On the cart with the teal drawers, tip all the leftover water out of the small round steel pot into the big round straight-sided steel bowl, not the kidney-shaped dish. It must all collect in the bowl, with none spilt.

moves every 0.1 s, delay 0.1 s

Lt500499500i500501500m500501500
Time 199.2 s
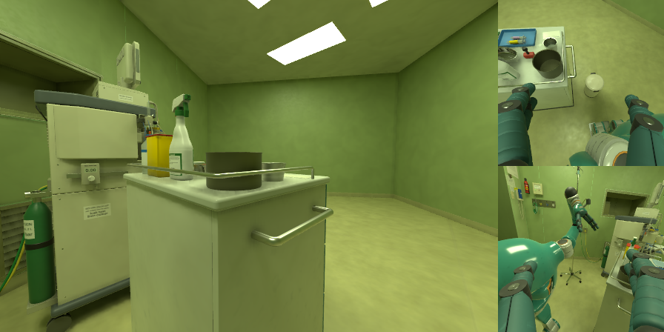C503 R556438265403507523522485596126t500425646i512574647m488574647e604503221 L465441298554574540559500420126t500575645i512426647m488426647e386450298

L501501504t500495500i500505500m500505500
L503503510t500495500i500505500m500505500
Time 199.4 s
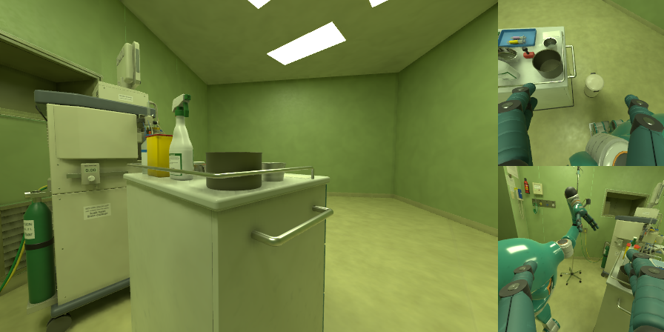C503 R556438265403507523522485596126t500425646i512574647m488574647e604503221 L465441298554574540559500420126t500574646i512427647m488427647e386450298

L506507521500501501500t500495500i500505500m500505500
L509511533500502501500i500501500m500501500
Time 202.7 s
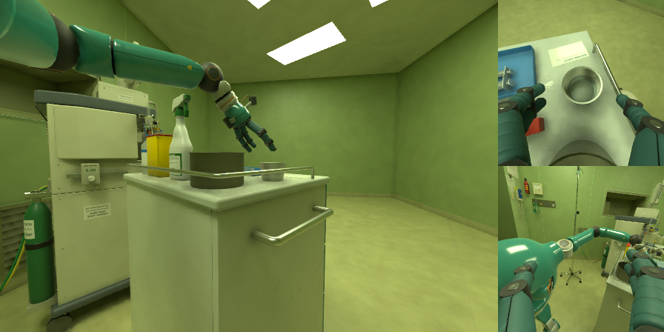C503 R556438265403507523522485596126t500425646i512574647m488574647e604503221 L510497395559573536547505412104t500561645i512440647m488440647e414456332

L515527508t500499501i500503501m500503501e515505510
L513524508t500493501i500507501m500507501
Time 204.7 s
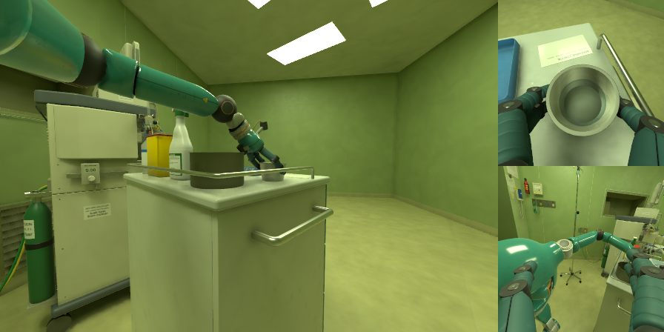C503 R556438265403507523522485596126t500425646i512574647m488574647e604503221 L519513400560571538548506413076t500550645i512456646m488457646e422460338

Lt500501500i500499500m500505500
Lt500497500i500503499m500502500
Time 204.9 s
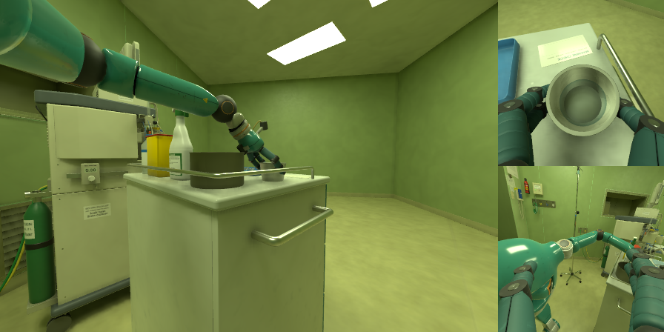C503 R556438265403507523522485596126t500425646i512574647m488574647e604503221 L519513400560571538548506413075t500549645i512455647m488459646e422460338

Lt500492500i500506499m500504500
Lt500487500i500509500m500507500
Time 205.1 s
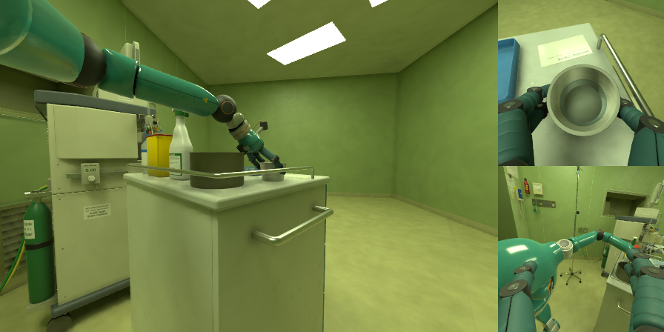C503 R556438265403507523522485596126t500425646i512574647m488574647e604503221 L519513400560571538548506413075t500550645i512456647m488460646e422460338

L500498500t500487500m500508500
L500494500t500487499i500510499m500510499
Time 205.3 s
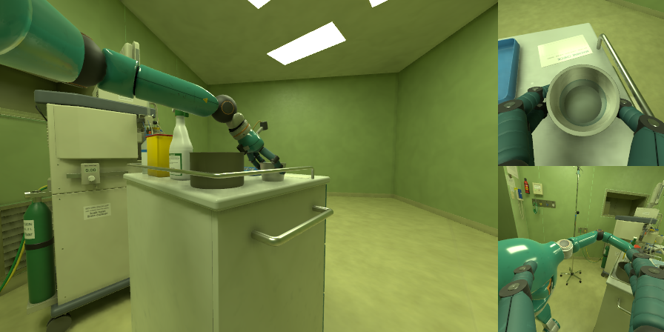C503 R556438265403507523522485596126t500425646i512574647m488574647e604503221 L519513400560571538548506413072t500548645i512457646m488460646e422460338

L500487500i500510499
L500479500
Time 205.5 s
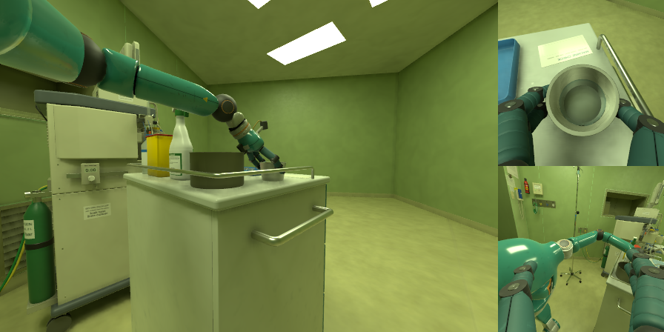C503 R556438265403507523522485596126t500425646i512574647m488574647e604503221 L519512400559571538548506413072t500547646i512457647m488460647e422460337

L500471500
L500464500501500499500
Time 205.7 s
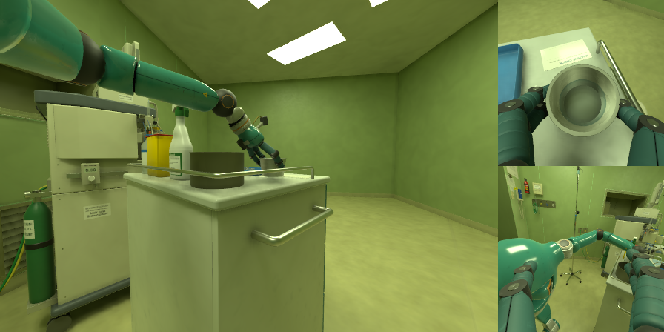C503 R556438265403507523522485596126t500425646i512574647m488574647e604503221 L519508400560571538548506413071t500547645i512457646m488460647e422459337

L496462498
L491463495
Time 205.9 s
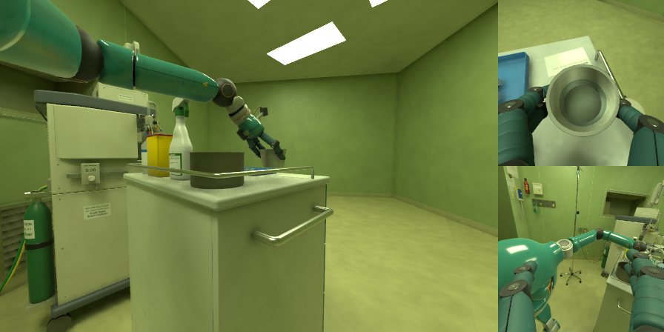C503 R556438265403507523522485596126t500425646i512574647m488574647e604503221 L519501400560570538548506413071t500547645i512457646m488460647e421458337

L483469490
L475478486
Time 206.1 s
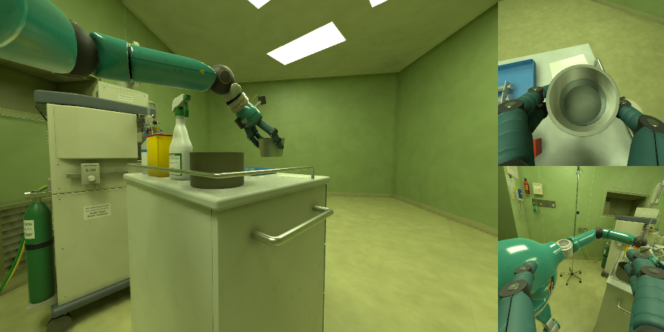C503 R556438265403507523522485596126t500425646i512574647m488574647e604503221 L517492399560570538548506413071t500547645i512457646m488460647e419456335

L469486483
L466493481
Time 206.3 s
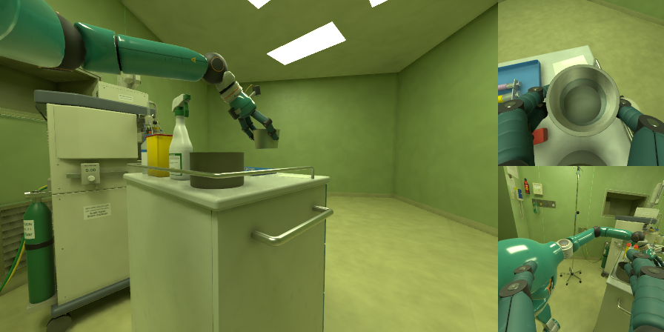C503 R556438265403507523522485596126t500425646i512574647m488574647e604503221 L511487396560570538548506413071t500547645i512457646m488460647e415455332

L466498481499499500500
L466501481
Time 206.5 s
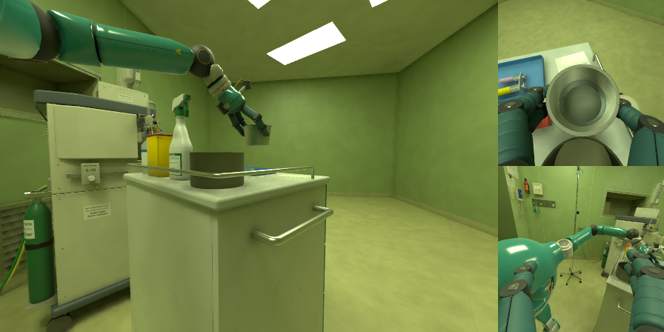C503 R556438265403507523522485596126t500425646i512574647m488574647e604503221 L504486391560570539548507413071t500547645i512457646m488460647e408453327

L467502482e474498473
L469503483e476500474
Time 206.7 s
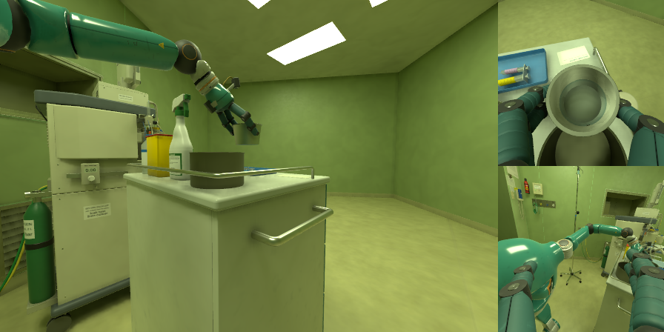C503 R556438265403507523522485596126t500425646i512574647m488574647e604503221 L496486387560570539549506413071t500547645i512457646m488460647e402452321

L472504485e480500476
L477503487e484500479
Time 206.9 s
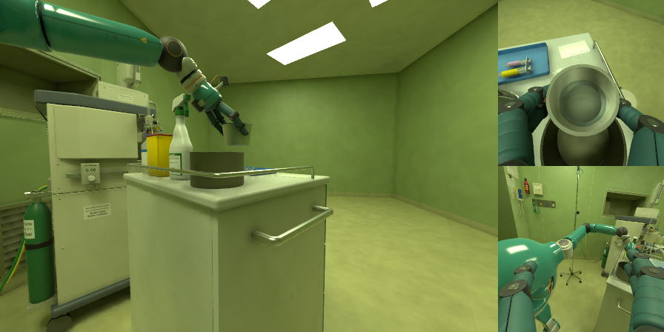C503 R556438265403507523522485596126t500425646i512574647m488574647e604503221 L489486384560570539549506413071t500547645i512457646m488460647e396452315

L484503490500500501500
L490501495
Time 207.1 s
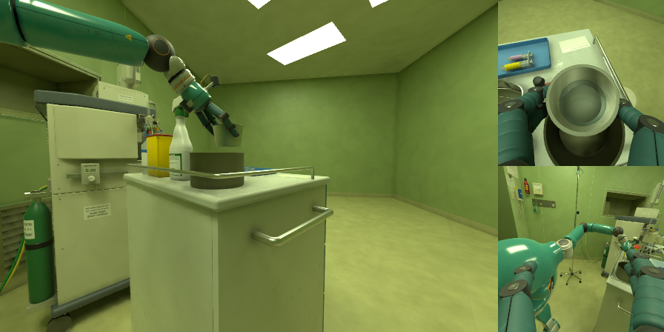C503 R556439265403507523522485596126t500425646i512574647m488574647e604503221 L484488381560570539549506413071t500547645i512457646m488460647e392452310

L494501497
hold
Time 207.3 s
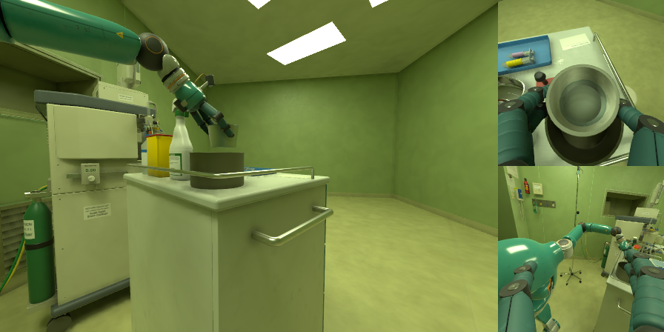C503 R556438265403507523522485596126t500425646i512574647m488574647e604503221 L482488379560570539549506413071t500547645i512457646m488460647e391452308

hold
hold
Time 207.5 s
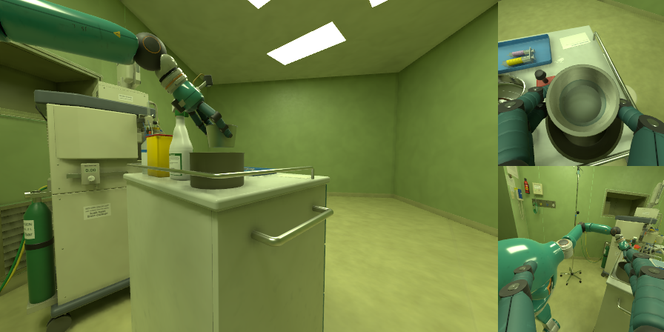C503 R556438265403507523522485596126t500425646i512574647m488574647e604503221 L481488379560570539549506413071t500547645i512457646m488460647e390452307

L500499501499501502500
L499498500499502504500
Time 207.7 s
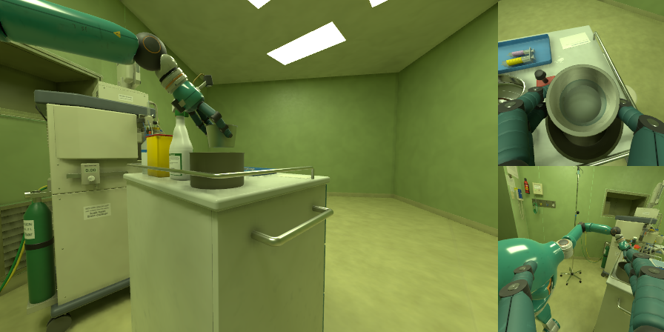C503 R556438265403507523522485596126t500425646i512574647m488574647e604503221 L481488379560570539549506413071t500547645i512457646m488460647e390452307

L498496499498503507500
L497496499497504511500
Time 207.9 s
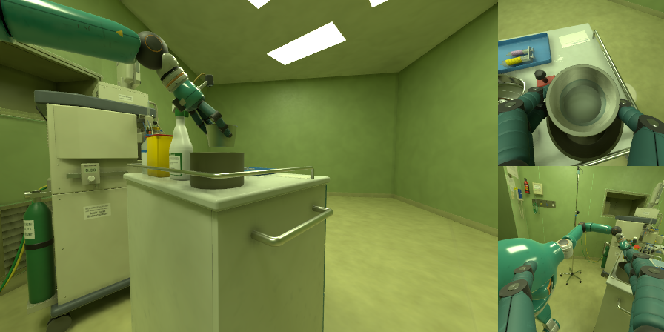C503 R556438265403507523522485596126t500425646i512574647m488574647e604503221 L481488379558572537548507412071t500547645i512457646m488460647e391452308

L497497499496505514500
L495499498496506516500
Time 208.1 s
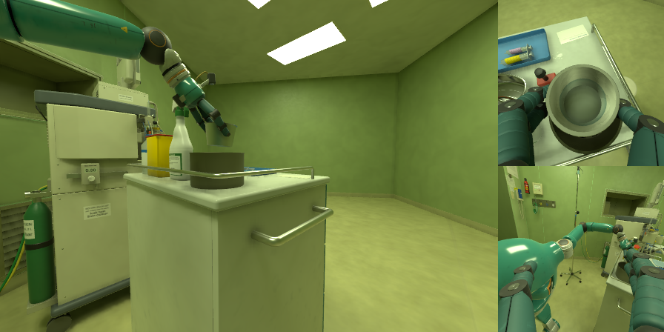C503 R556438265403507523522485596126t500425646i512574647m488574647e604503221 L480487379553578534544509411071t500547645i512457646m488460647e393451311

L495503498496507517500
L495507497497507517500
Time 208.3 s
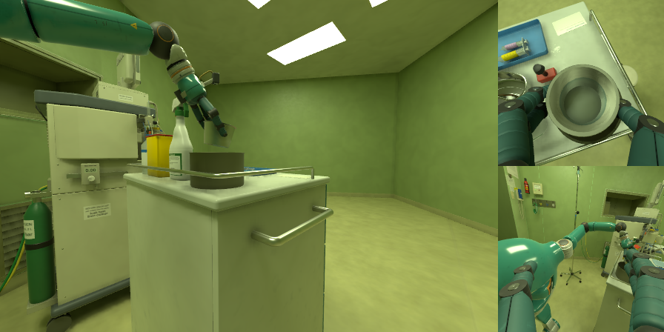C503 R556438265403507523522485596126t500425646i512574647m488574647e604503221 L479487378545585529539511409071t500547645i512457646m488460647e396451314

L496509498498507517500
L498509499498506517500
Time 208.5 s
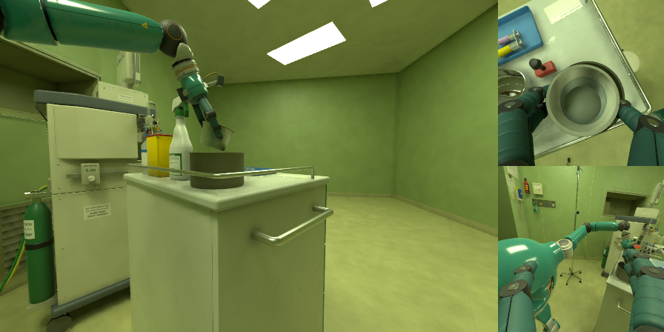C503 R556438265403507523522485596126t500425646i512574647m488574647e604503221 L477489377535590525532513406071t500547645i512457646m488460647e399451318

L501510500498506517500
L503511501499507517500
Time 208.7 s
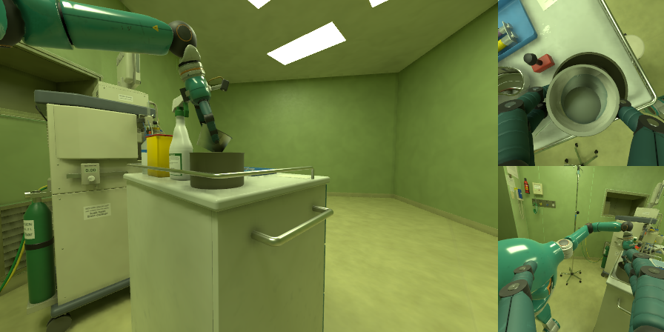C503 R556438265403507523522485596126t500425646i512574647m488574647e604503221 L476491377524595522526516405071t500547645i512457646m488460647e403451322

L504509500500507518500
L504506500500506518500
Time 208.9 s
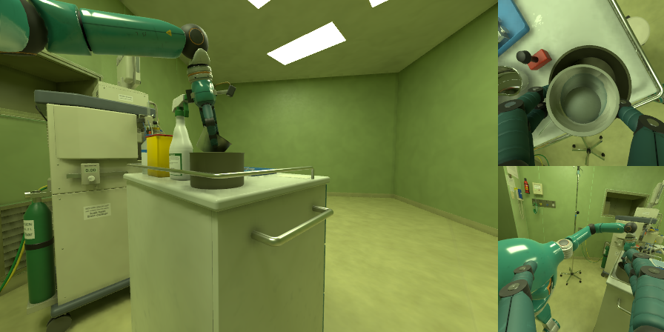C503 R556438265403507523522485596126t500425646i512574647m488574647e604503221 L477493377512597520518517403071t500547645i512457646m488460647e408452326

L505504500501506517500
L506504500501507517500
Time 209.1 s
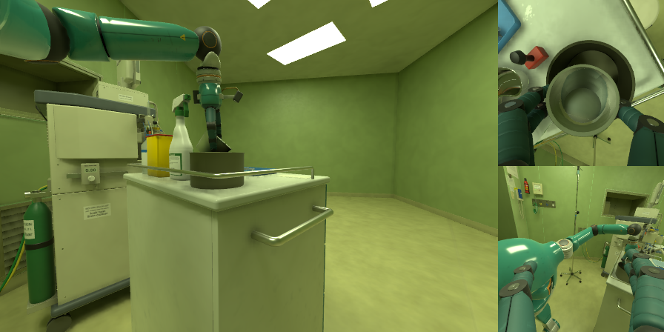C503 R556438265403507523522485596126t500425646i512574647m488574647e604503221 L477495377500598520511520403071t500547645i512457646m488460647e413454331

L506504500501507517500
L506505500502507517500
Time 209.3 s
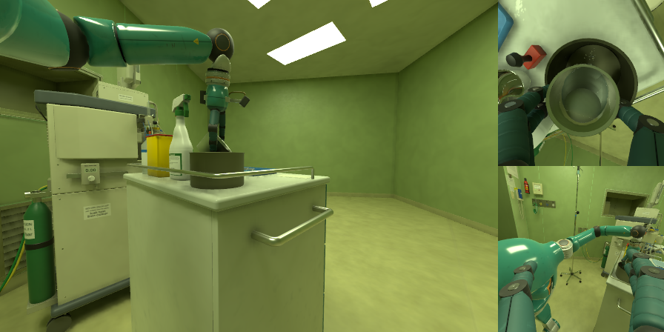C503 R556438265403507523522485596126t500425646i512574647m488574647e604503221 L478496377488597521503521402071t500547645i512457646m488460647e419455334

L506504499503507517500
L506502498504507517500e523500509
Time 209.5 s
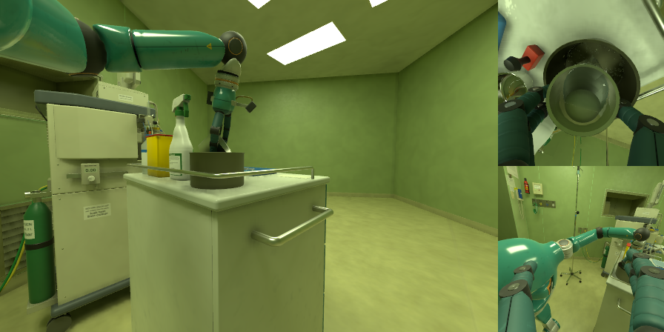C503 R556438265403507523522485596126t500425646i512574647m488574647e604503221 L479497377477595523495523403071t500547645i512457646m488460647e424456337

L507500498504507517500e524495507
L508499497504507516500e522486503
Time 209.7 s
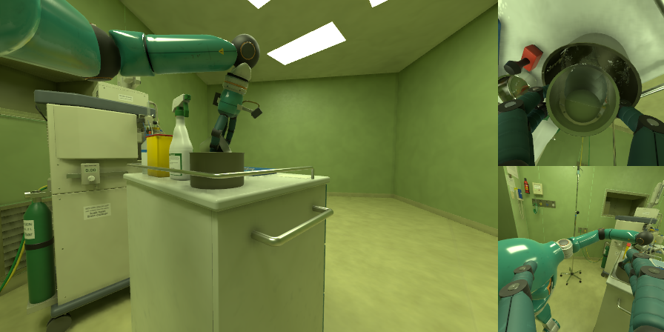C503 R556438265403507523522485596126t500425646i512574647m488574647e604503221 L480497377466590527487524404071t500547645i512457646m488460647e430456339

L508498497504507516500e523479500
L507495497505507516500e523477498
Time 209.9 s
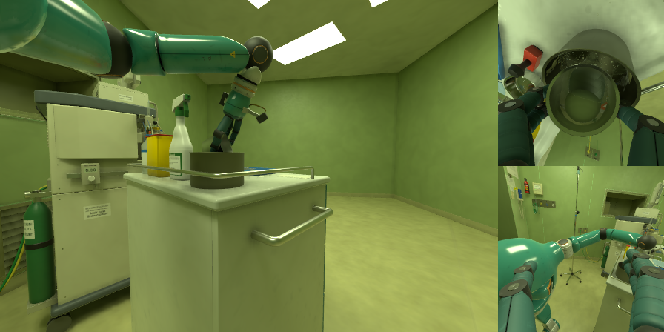C503 R556438265403507523522485596126t500425646i512574647m488574647e604503221 L482497377457584532478525406071t500547645i512457646m488460647e435454340

L507495496506508516500e524478497
L507495496506508516500e524479496
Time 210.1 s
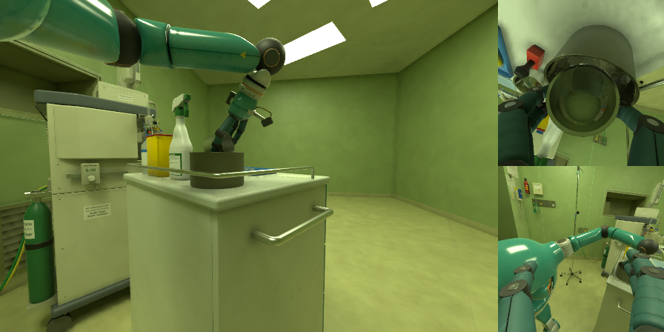C503 R556438265403507523522485596126t500425646i512574647m488574647e604503221 L483495376449577538470525408071t500547645i512457646m488460647e440448340

L506495495506507516500e525480495
L506495495507507516500e525481494
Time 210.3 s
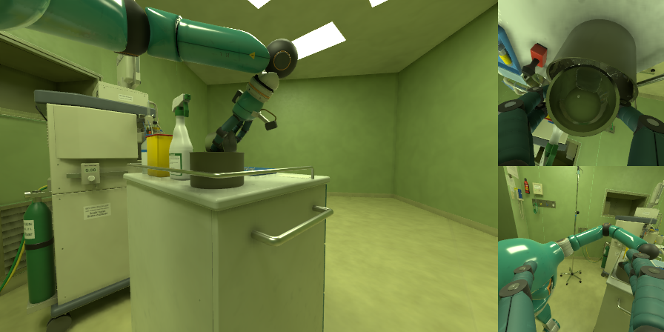C503 R556438265403507523522485596126t500425646i512574647m488574647e604503221 L484494376443568545461526411071t500547645i512457646m488460647e445444339

L507495495507507515500e526482493
L506496494507507514500e526484493
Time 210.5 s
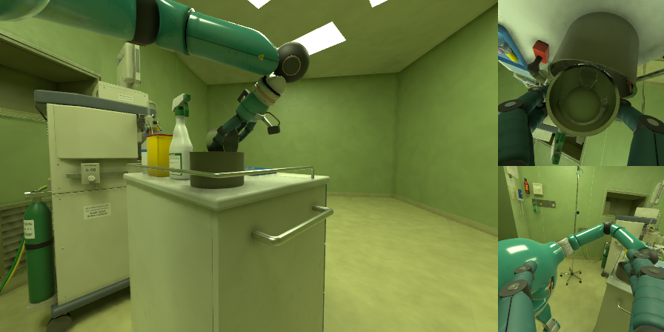C503 R556438265403507523522485596126t500425646i512574647m488574647e604503221 L486492375437558552454525415071t500547645i512457646m488460647e451439338

L505497494507507513500e523487493
L505497495506506511500e521489493
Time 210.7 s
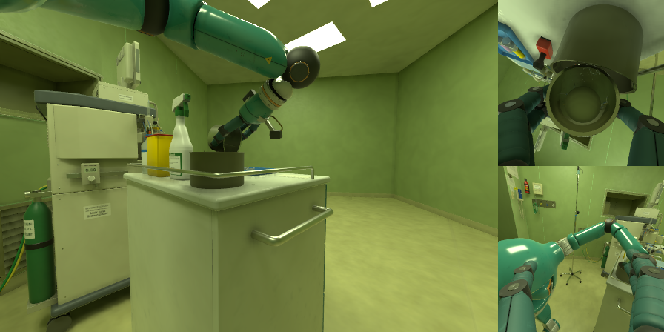C503 R556438265403507523522485596126t500425646i512574647m488574647e604502221 L487491374434548558446524419071t500547645i512457646m488460647e456436336

L503498497504504508500e516494495
L502498498503502505500
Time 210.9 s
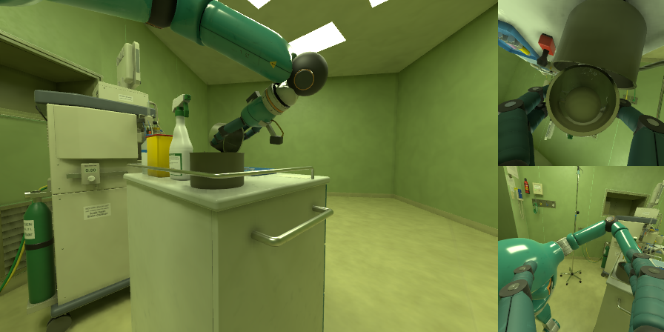C503 R556439265403507523522485596126t500425646i512574647m488574647e604503221 L488491373433539563440523423071t500547645i512457646m488460647e461434335

hold
hold
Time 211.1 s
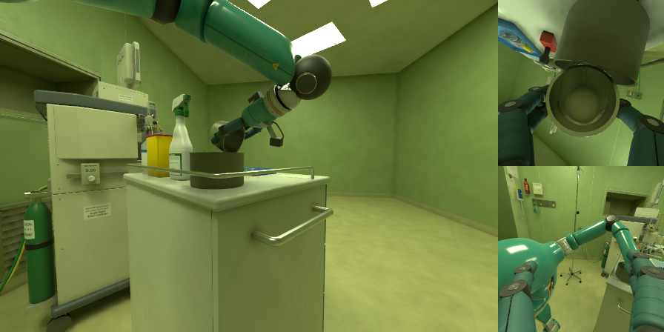C503 R556438265403507523522485596126t500425646i512574647m488574647e604503221 L488490372433535566438523425071t500547645i512457646m488460647e463433334

hold
hold
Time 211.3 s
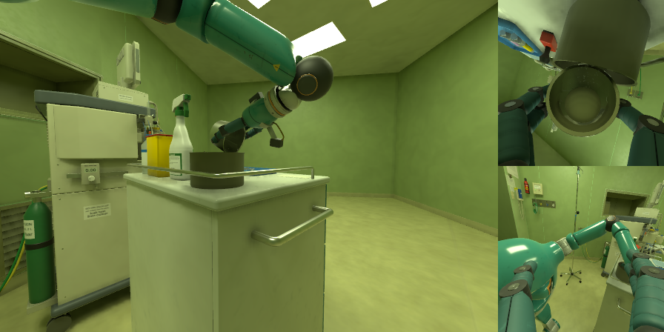C503 R556438265403507523522485596126t500425646i512574647m488574647e604503221 L488490372433534566438523425071t500547645i512457646m488460647e463433334

hold
hold
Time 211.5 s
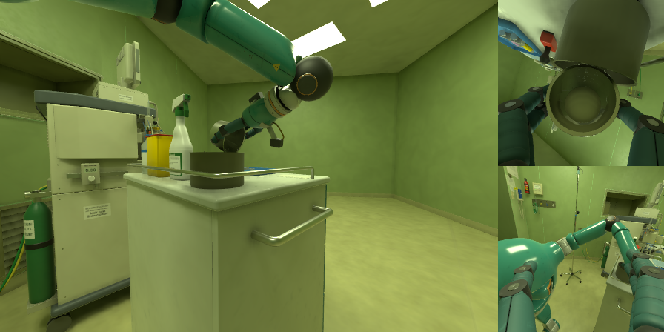C503 R556438265403507523522485596126t500425646i512574647m488574647e604503221 L488490372433535566438523425071t500547645i512457646m488460647e463433334

hold
hold
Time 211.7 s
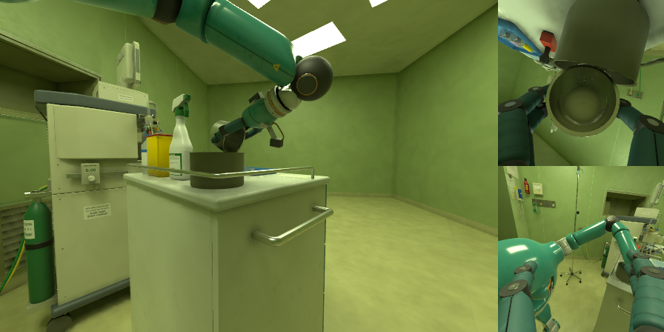C503 R556438265403507523522485596126t500425646i512574647m488574647e604503221 L488490372433535566438523425071t500547645i512457646m488460647e463433334

hold
hold
